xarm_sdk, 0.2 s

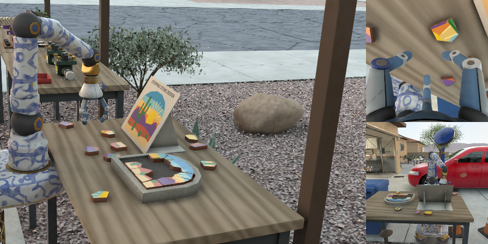R 323 128 78, -1 -6 -100, 23 -97 6, 69, tips 0 -43 147, 37 21 146, -37 21 147. Base. Camera -161 -1830 709, 40 87 -30, 92 -40 6
arm.set_servo_cartesian([323.4, 128.0, 77.7, 176.8, 1.2, 13.3])
arm.set_gripper_position(414)
arm.move_thumb(0.0, -42.9, 146.8)
arm.move_index(36.8, 20.9, 146.1)
arm.move_middle(-37.0, 21.1, 146.8)
base.move(0.0, 0.0, 0.0)

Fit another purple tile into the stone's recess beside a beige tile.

arm.set_servo_cartesian([300.2, 179.1, 77.4, 178.1, 1.0, 20.6])
arm.set_gripper_position(416)
arm.move_thumb(0.0, -43.2, 146.8)
arm.move_index(36.8, 20.8, 146.2)
arm.move_middle(-37.3, 21.3, 146.9)
base.move(0.0, 0.1, 0.0)
